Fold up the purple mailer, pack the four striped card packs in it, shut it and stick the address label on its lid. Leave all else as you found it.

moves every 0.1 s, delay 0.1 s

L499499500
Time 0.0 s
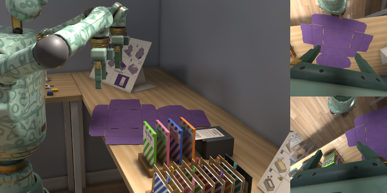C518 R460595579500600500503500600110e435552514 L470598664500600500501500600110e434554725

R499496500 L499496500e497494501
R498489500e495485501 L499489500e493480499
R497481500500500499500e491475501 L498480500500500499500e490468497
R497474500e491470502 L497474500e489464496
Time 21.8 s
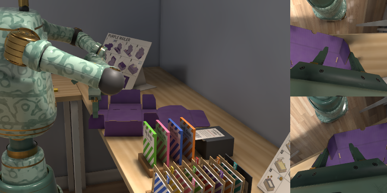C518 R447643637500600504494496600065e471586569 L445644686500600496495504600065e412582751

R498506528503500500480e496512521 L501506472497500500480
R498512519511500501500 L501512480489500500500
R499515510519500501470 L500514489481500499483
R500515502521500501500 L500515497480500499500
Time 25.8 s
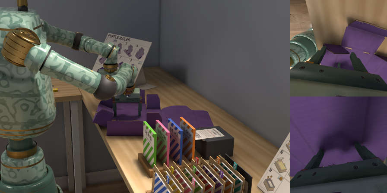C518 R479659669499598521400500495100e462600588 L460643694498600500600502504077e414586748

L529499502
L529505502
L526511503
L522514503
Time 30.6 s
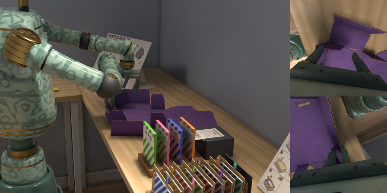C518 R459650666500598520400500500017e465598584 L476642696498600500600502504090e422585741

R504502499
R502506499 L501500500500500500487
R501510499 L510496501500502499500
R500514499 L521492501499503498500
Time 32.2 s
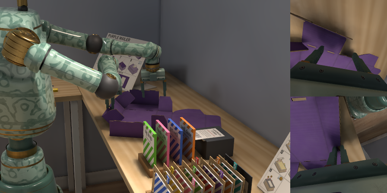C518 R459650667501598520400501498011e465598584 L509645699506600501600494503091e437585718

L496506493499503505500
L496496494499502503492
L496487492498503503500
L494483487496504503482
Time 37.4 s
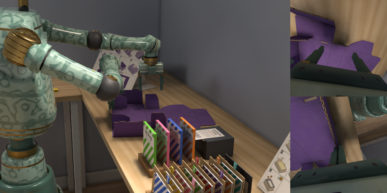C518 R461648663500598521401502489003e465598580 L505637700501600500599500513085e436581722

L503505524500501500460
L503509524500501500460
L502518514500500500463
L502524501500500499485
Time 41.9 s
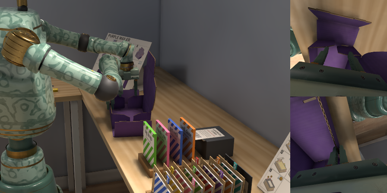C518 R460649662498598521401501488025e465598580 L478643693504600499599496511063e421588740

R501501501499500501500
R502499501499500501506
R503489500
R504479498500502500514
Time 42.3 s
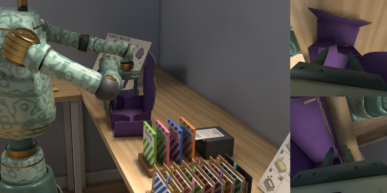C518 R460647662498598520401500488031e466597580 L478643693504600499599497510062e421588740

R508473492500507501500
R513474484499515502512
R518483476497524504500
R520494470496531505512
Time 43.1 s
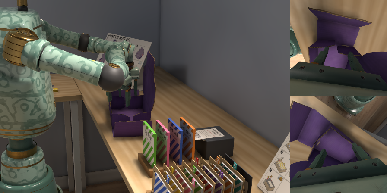C518 R473635640502599513420494560081e471584562 L478643693503600499599497510062e421587740

R521501467496535505500
R521501467496535505513
R522501467496536505500
R520504469496534505504
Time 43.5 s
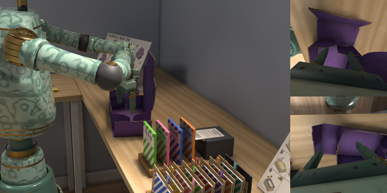C518 R481635625501600507464494593106e470578551 L478643693503600499599497511062e421587740

R516517478497525503500
R511532487498515502500
R506540496499507501500
R503540504
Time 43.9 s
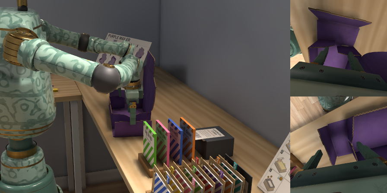C518 R485646618499600504490496599110e468583548 L478643693503600499599497511062e421587740

R501533509
R500525510
R501514508
hold
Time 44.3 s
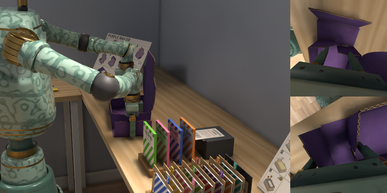C518 R485657621499600504490496599110e467589552 L478643693503600499599497511062e421587740

hold
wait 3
R503502502
R504502502
hold
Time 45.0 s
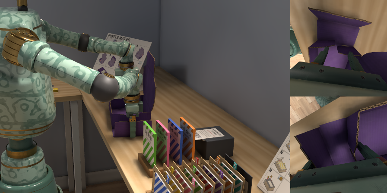C518 R485657622500600504490496599110e467589552 L478643693503600499599497511062e421587740

hold
R502502502 L501515504501499503494
R502505506500498501500 L500515503
R502507510500496501500 L499515503
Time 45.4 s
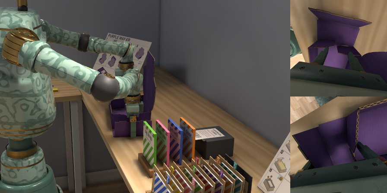C518 R485658623499600504488495599110e467590553 L478643693503600499599497511062e421587740

R501505511500497500500
R500502511
R501501508500499500500
R501499505
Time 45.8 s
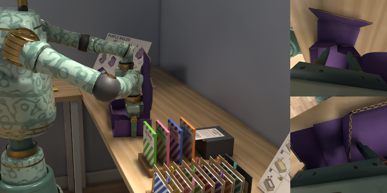C518 R485659625499600503486496599110e467590556 L477643693503600499599497511055e421588740

R501492505
R501485506
R500480508
R500479511
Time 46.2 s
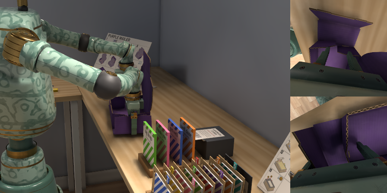C518 R485654626499600503486497599110e469587556 L477643693502600500599498511056e421587740

R499479514
R498481518
R498484519
R499488515
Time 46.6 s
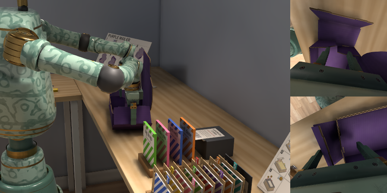C518 R485645631499600503486497599110e471582560 L477643693502600500599498511055e421587740

R501496504504500501500
R503505491508500501500
R504509483513500502500
R505509481517500503500
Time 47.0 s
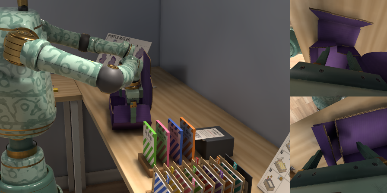C518 R485646629498599514486486598110e469585553 L477643693502600499599498511055e421587740

R504510483520500503500
R503511487520500503500
R503510493517500502500
R503508499513500501500
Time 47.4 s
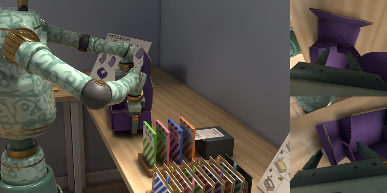C518 R486650623494591541487459590110e459592536 L477643693502600499599498511055e421587740

R501501507509500501500
R500493514506500501500
R498486519504500501500
R498481522503500501500
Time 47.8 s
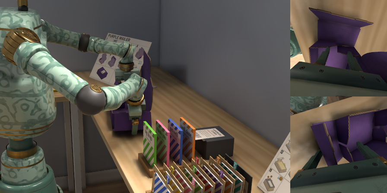C518 R485647628493586550487449585110e458594536 L477643693502600499599498511056e421587740

R497480526503500501500
R497481529503500501495
R497485526
R498489522
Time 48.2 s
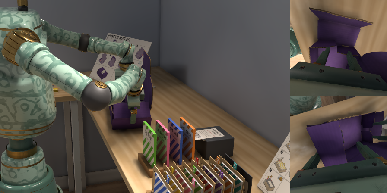C518 R484639638492584553488446583110e462592543 L477643693502600500599498511055e421587740

R499495514501500500500
hold
hold
hold
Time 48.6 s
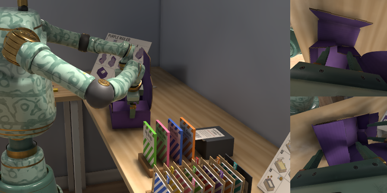C518 R483638641492584554487446583105e463592545 L477643694502600500599498511055e421587740

hold
hold
R502504498499500500475
R502507494496501500460
R503510493490502496462e503499505
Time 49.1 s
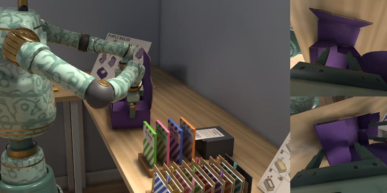C518 R483639640493586551488448585067e463592544 L477643694503600500599498511055e421587740

R503511496485503492484
R504513499480504488500
R505513501477504484494
R505513501475503483500
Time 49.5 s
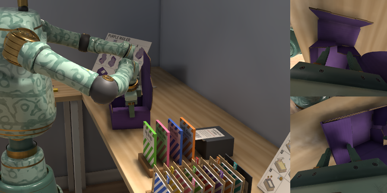C518 R484644638511596526486476596046e468589553 L478643693502600500599498511055e421588740

R506513500477503482482
R510516496487502480500
R511519496498501479490
R510522493502500483486 L499512501
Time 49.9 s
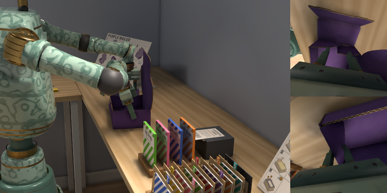C518 R488649636539592506486500599021e469589563 L478643694503600500599497511055e421587740

R508524492502500488488
R506519493
R504512495499501499500
hold
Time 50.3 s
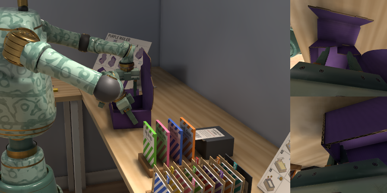C518 R489654635550586508485499599010e467593561 L478643694503600499599498511056e421588740

hold
hold
hold
R503506495
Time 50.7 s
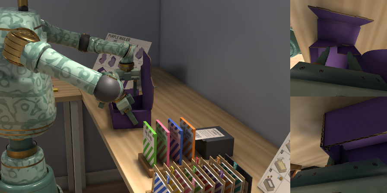C518 R489654635550586508485499599010e467593561 L478643694502600499599498511055e421588740

hold
hold
R503507497
R502508499
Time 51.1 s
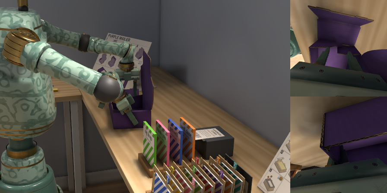C518 R489655635550586508486500599010e467593561 L478643694502600499599498511055e421588740

R502511499
R502514499
R502516499
R502518499
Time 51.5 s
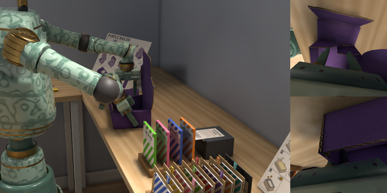C518 R489656635550587507486500599010e467594562 L478643694503600500599497511055e421588740

R502517499
hold
hold
R503514499
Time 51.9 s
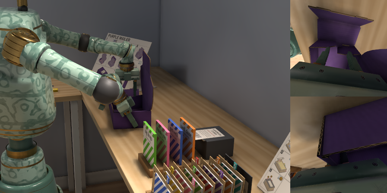C518 R489657635548588507486500599010e467594562 L478643694502600500599498511055e421588740

hold
R503514499
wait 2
R503510499500500498495
R503507499500500498495 L499510501500500502510
R503506499500500498495 L495500502500498502500
L490492504500493502514
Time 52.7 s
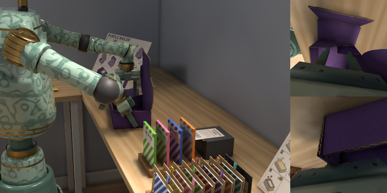C518 R489657635547588507485500599009e467594561 L478643694502600500599498511064e421587741

L490485506499484501500
R503506499 L493482509499474501507
L497489509499467501500
L500494508499463501508
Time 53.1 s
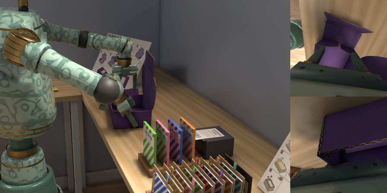C518 R489657635547588507485500599009e467594561 L474637697501600499592500540083e419581745

L501497508499462501500
L501499509498461501508
L501500509498461501500
L501501508499461502507
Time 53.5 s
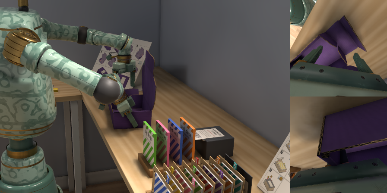C518 R489657635547588507485500599009e467594561 L474635701501600498555502584099e417578748

L501501507499462502500
L501504507499463501504
L501513507499469501500
L501523507499477500500
